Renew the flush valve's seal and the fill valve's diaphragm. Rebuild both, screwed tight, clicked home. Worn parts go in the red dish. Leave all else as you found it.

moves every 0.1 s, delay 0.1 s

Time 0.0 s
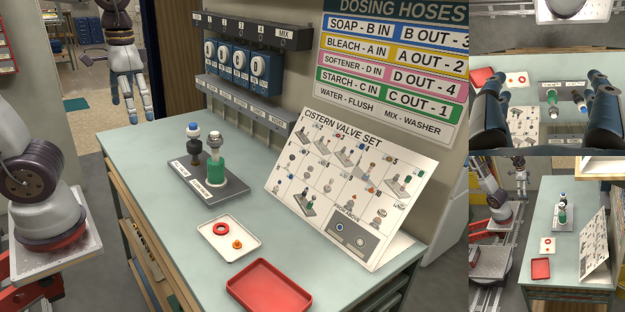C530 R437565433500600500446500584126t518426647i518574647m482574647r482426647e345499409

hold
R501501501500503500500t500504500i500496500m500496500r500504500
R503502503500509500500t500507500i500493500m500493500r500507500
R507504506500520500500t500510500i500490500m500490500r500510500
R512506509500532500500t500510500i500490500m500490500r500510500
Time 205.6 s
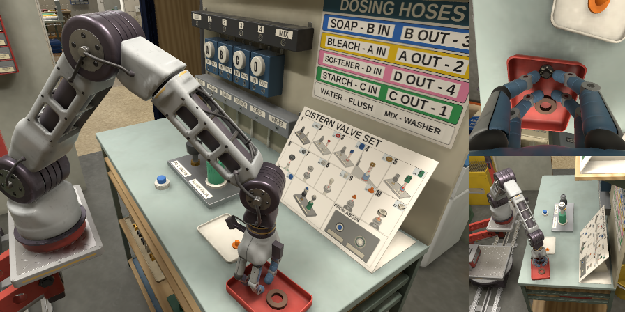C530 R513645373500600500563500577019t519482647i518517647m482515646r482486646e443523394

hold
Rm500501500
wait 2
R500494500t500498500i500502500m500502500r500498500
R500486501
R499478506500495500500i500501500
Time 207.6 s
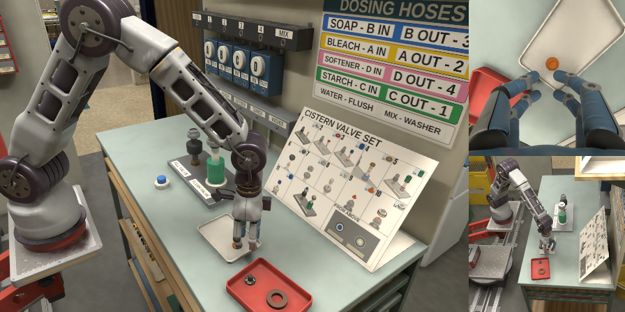C530 R508640400500600500521499598021t519481647i518518647m482518647r482482646e437515408

R500496501500491500500
R499494503500482500500
R498495506500474500500
R496497511500465500500
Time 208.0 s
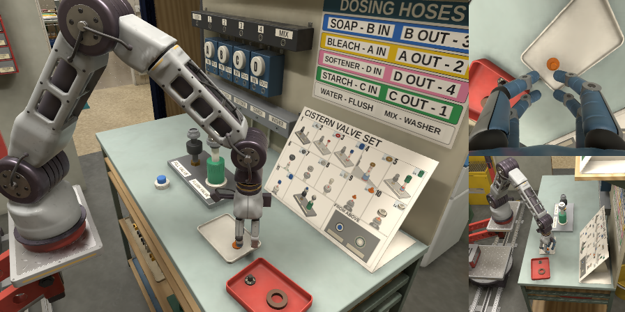C530 R508639400500600500503500600021t519481647i518518647m482518647r482482646e436515408

R495501514500460500500
R495504514500462500500
R496505511500468500500
R497504508500477500500
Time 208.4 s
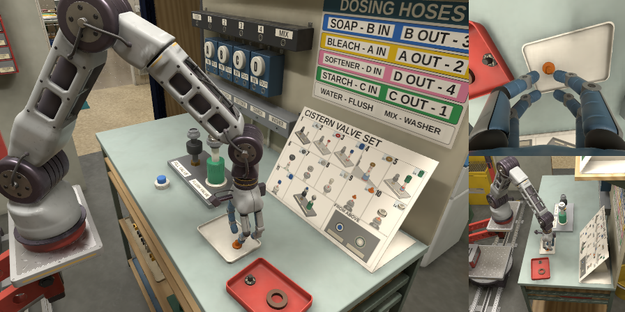C530 R506639405500600500454500589021t519481647i518518647m482518647r482482646e435514410

R498503504500485500500
R500501502
hold
R500500500500500500500
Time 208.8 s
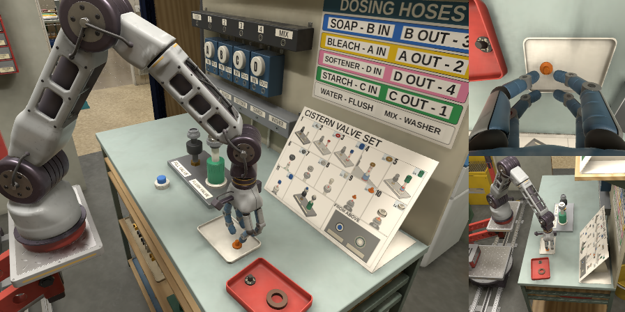C530 R505640407500600500438500579021t519481647i518518647m482518647r482482646e435514411

hold
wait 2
R500505499
R499510499t500502500i500499500m500499500r500501500
R499513499t500504499i500494498m500495499r500505499
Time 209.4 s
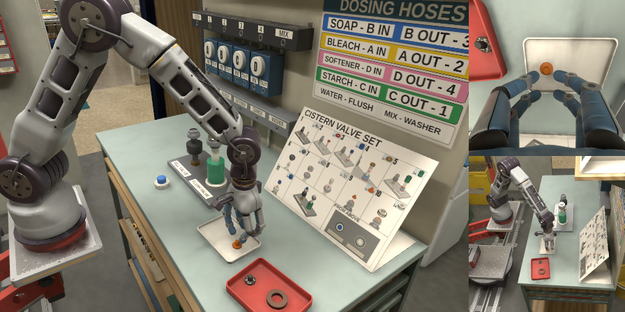C530 R505642407500600500438500579021t519481647i518518647m482518647r482482646e436514411

R500512499t500502500i500499500m500499500r500501500
R500508499
hold
Ri500501500
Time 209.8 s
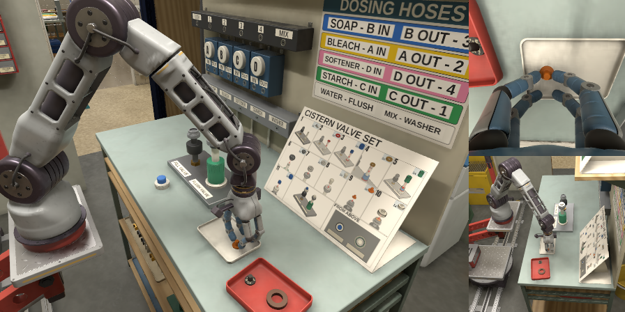C530 R505646406500600500438500579017t519484647i518516647m482517646r482484646e438516411

Rt500502500i500498500m500499500r500501500
Rt500505500i500495500m500495500r500504500
Rt500505500
Rt500505500i500495500m500495500r500504500
Rt500501500i500499500m500495500r500505500
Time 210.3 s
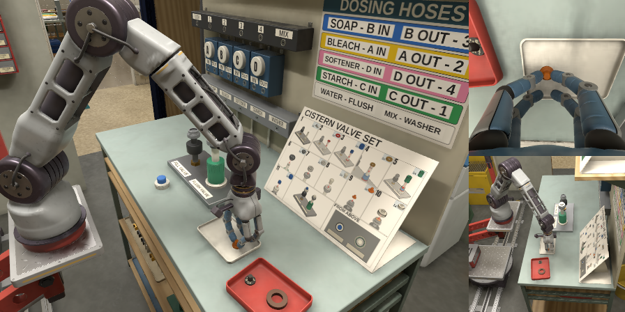C530 R505646406500600500438500579010t519487647i518514647m482513646r482486646e438516411

Rm500495500
Rm500495500r500505500
Rm500495500r500505500
Rm500496500r500505500
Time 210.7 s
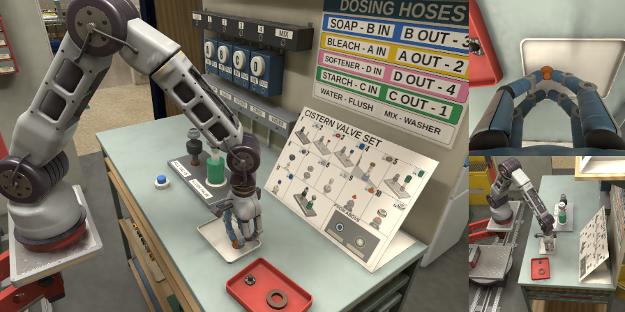C530 R505645406500600500438500579010t519487647i518514647m482508647r482491647e438516411

Rt500503499i500496498m500498499r500501499
Rt500506498i500491497m500494497r500506497
Rt500507497i500490496m500492496r500507496
Rt500507497
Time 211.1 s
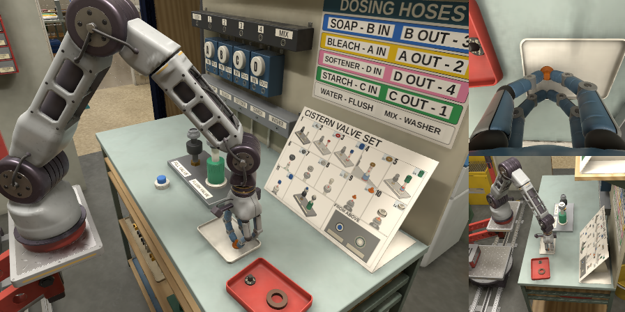C530 R505646406500600500438500579008t519488647i518512647m482506646r482493646e438516411

Rr500507497
hold
Ri500490497
hold
hold
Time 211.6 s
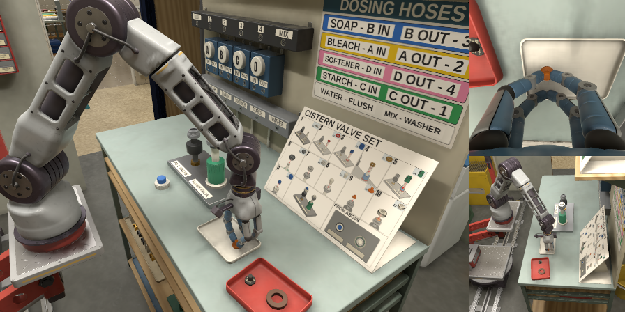C530 R505646406500600500438500579007t519489647i518512647m482505646r482493646e438516411

R500495500
R500488501
R499475502500497500500
R497465504500493500500
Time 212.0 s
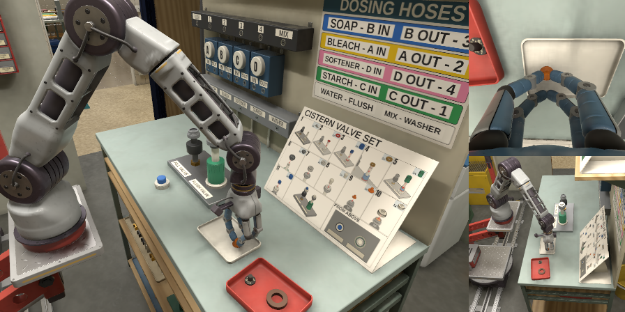C530 R505643407500600500438500579007t519489647i518512647m482505646r482493646e437515411

R490454510500490500500
R483451517500488501500
R475452526500487501500
R470459533500486501500
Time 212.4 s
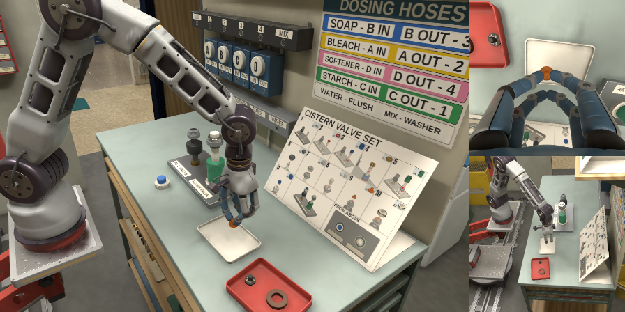C530 R501627410500600500429500570007t519489647i518512647m482505646r482493646e425508413

R466465539500486500500
R466471542500487500500
R467476545500487500500
R468480548500486501500
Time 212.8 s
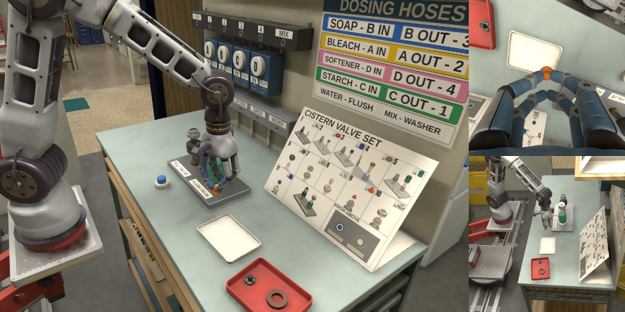C530 R488612425501600500417501556007t519489647i518512647m482505646r482493646e407500418

R469484551500486501500
R472487554501487501500
R475490556501487501500
R478491557501487501500
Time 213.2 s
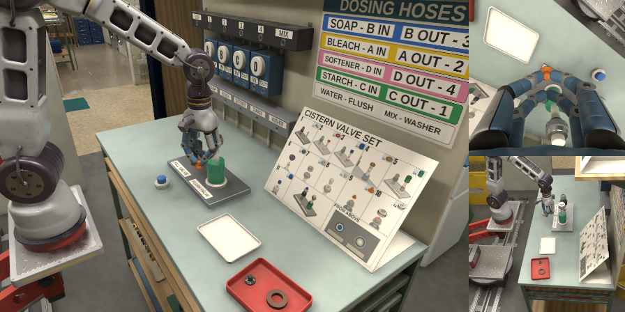C530 R476605445500600499408501539007t519489647i518512647m482505646r482493646e396497422

R481494559501486500500
R484496560501486500500
R487498561500486501500
R490499562500487501500
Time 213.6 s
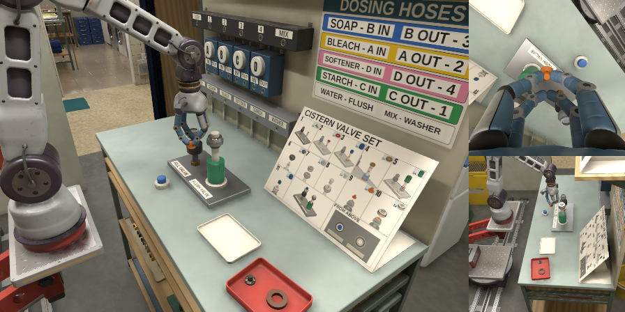C530 R467602469500600500402501521007t519489647i518512647m482505646r482493646e394497427

R493502562501487500500
R494504560501487500500
R496505553501488500500
R498505544501491500500
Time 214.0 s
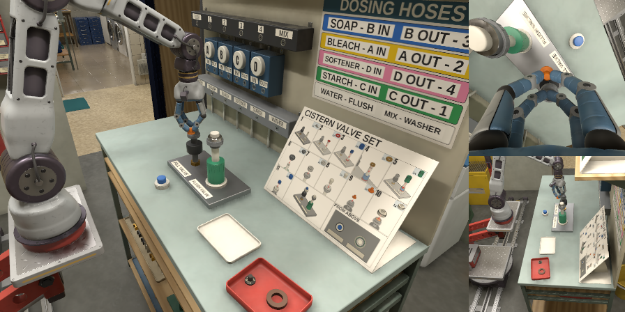C530 R463602493500600499400500502007t519489647i518512647m482505646r482493646e399500437

R499506530501494500500
R499506519501496500500
R500504508
hold
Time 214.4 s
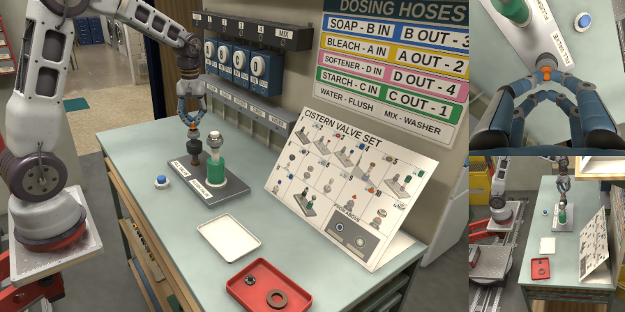C530 R462604507500600499400500492007t519489647i518512647m482505646r482493646e403503445

hold
hold
R500500500
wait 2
R500501499
R499502498
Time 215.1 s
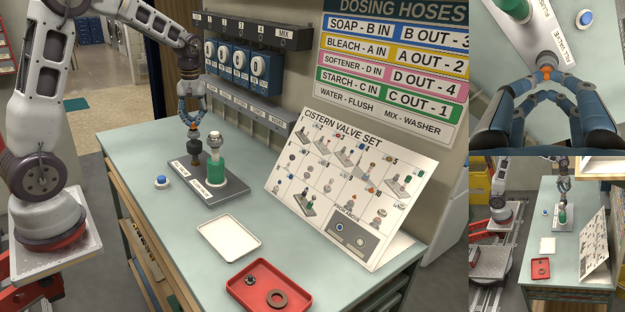C530 R463605508500600500400500492007t519489647i518512647m482505646r482493646e403503445

R499503497
R500504498
R500506499
R500506500
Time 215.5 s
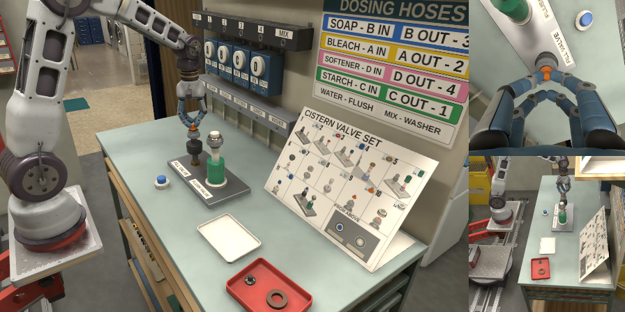C530 R462606507500600500400500492007t519489647i518512647m482505646r482493646e403503445

R500505500
hold
hold
hold
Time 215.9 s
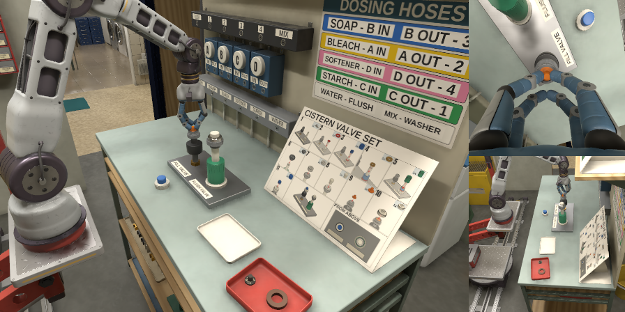C530 R462608507500600500400500492007t519489647i518512647m482505646r482493646e404503446

Rt500503499i500495498m500496499r500504499
Rt500499500i500499500m500499500r500501500
Ri500501500m500501500r500499500
hold
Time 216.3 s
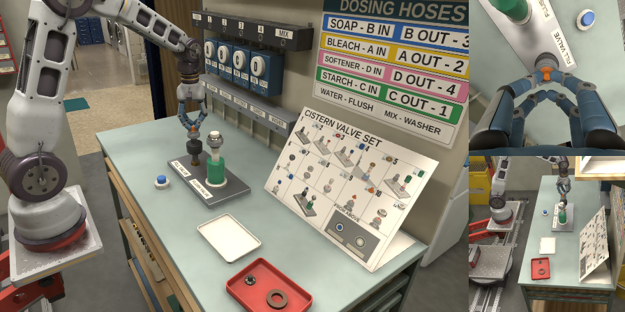C530 R462608507500600500400500492008t519488647i518512647m482506647r482493646e403503446

Rt500500499i500501500m500501500r500499500
Rt500499500i500501500m500501500r500499500
Rt500495500i500505500m500505500r500495500
Ri500504499m500509500r500493500
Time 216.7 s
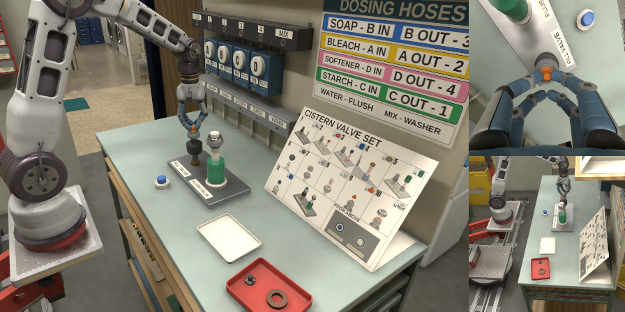C530 R462608507500600500400500492011t519487646i518514647m482507647r482492646e403503446

Rt500497500i500503499r500493500
Ri500500499
Rt500501500
Ri500499500
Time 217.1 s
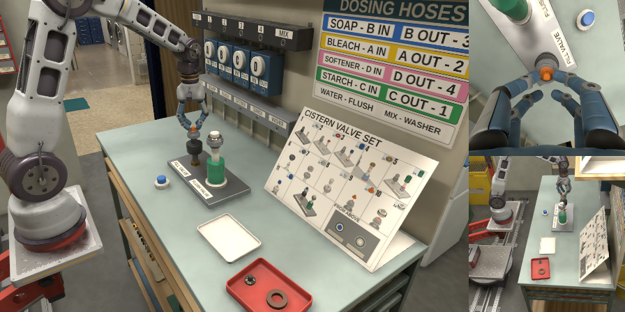C530 R462608507500600500400500492019t519483647i518517647m482515646r482485646e403503446

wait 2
R500494500t500496500i500503500m500504500r500496500
R499488500500499500500t500493500i500507500m500508500r500492500
R496482496t500490500i500510500m500511500r500489500
R492481490500498500500t500489500i500512500m500512500r500488500
